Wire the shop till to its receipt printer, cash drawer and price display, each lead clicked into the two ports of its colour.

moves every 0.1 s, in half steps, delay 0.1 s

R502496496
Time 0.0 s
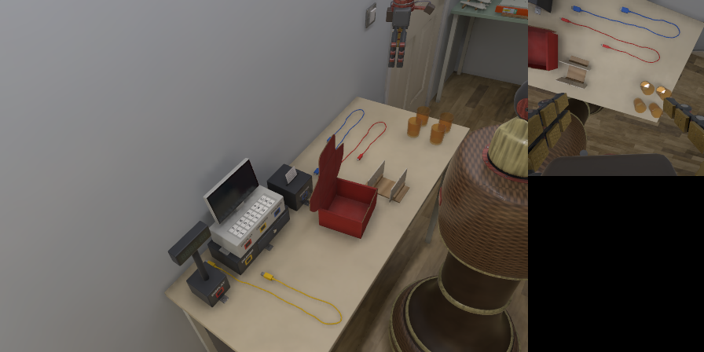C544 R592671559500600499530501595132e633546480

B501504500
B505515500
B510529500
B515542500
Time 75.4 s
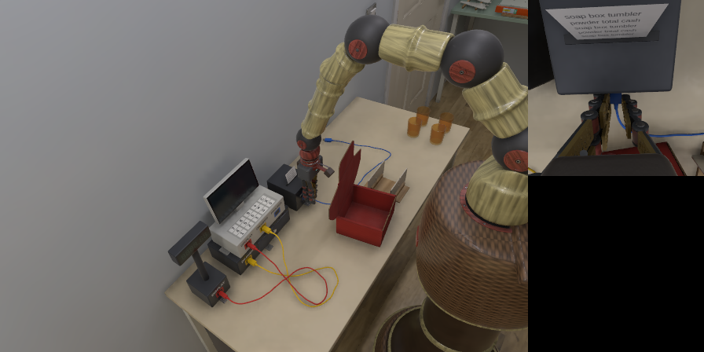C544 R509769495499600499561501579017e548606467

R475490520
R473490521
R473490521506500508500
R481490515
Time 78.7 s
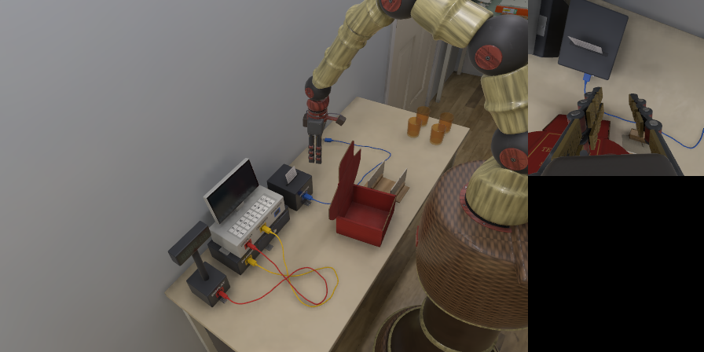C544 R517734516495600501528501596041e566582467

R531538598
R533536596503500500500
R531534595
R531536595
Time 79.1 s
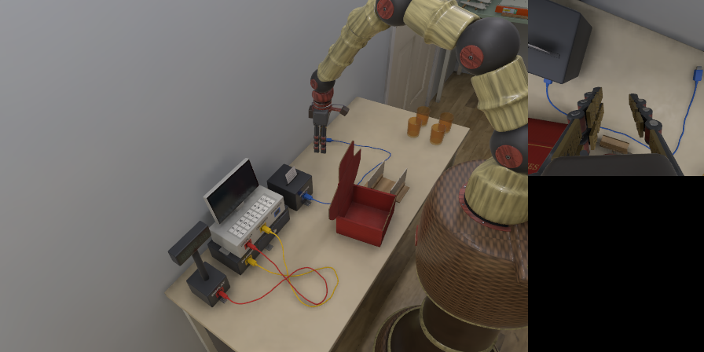C544 R523742538495600500526501596041e569592480

R531536595503498500500
R531536598
R531536598
R530536596
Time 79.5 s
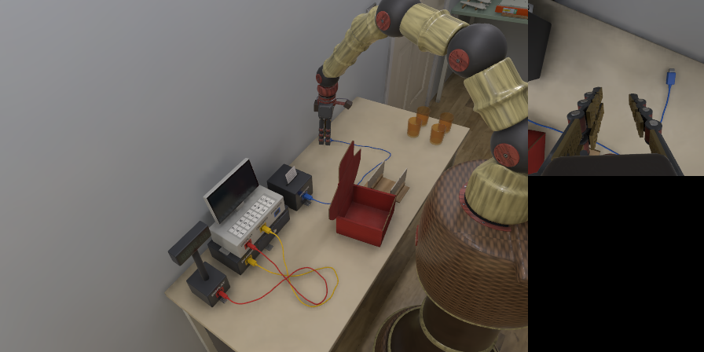C544 R530750558495600500525501597041e572604492

R531536595
R530536593
R528532587
R524528573
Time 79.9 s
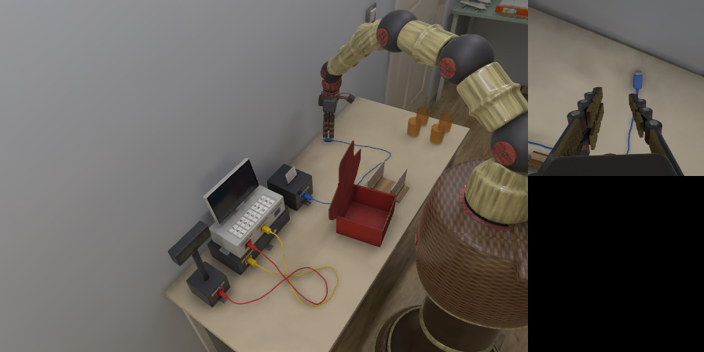C544 R536759579495600500525501597041e576621503

R518520549
R511514527503498500500
R506504511
hold
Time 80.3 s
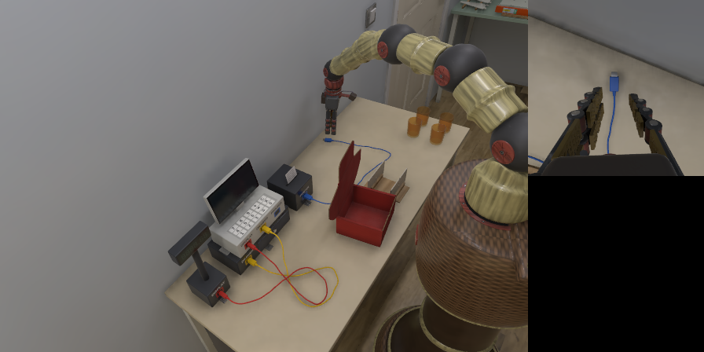C544 R539764589495600501525501597041e579633508

hold
hold
R498508497500504500491
R495522494500506500500
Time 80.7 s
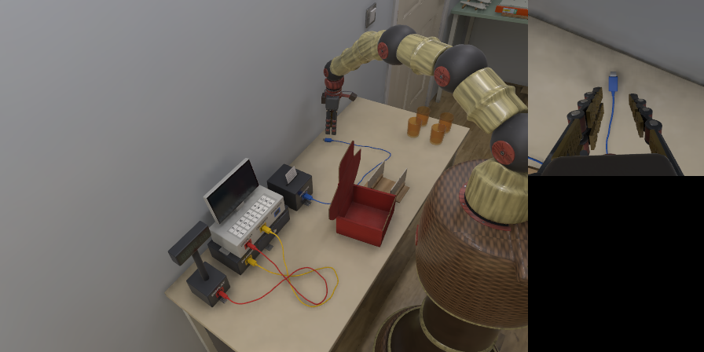C544 R539764589495600501525500597041e579634509

R495536491500508500500
R497540490
R498536494501504502500
R501530494
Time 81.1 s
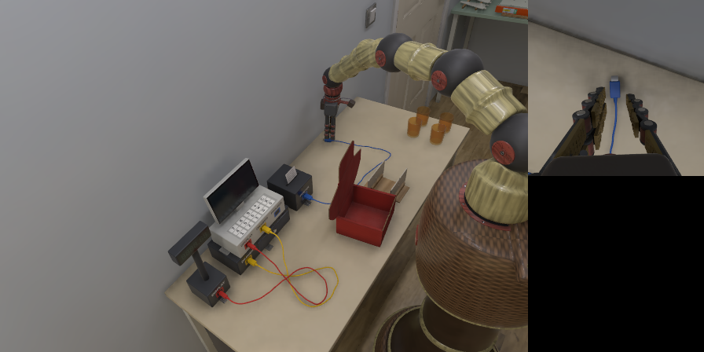C544 R538772588495600501529500596032e578640509

R502522496
R502518496
hold
hold
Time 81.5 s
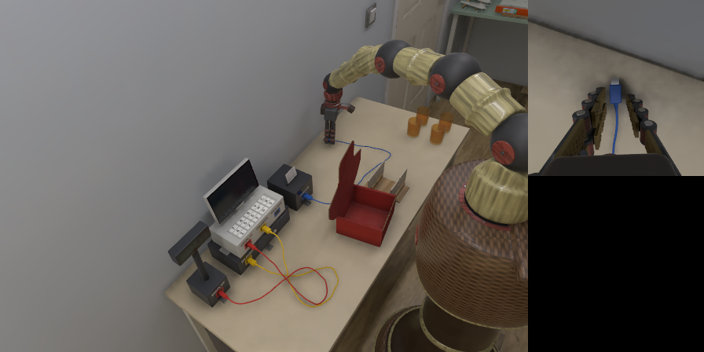C544 R537777588495600501530500595032e578645509

hold
R502496496500500500469
hold
hold
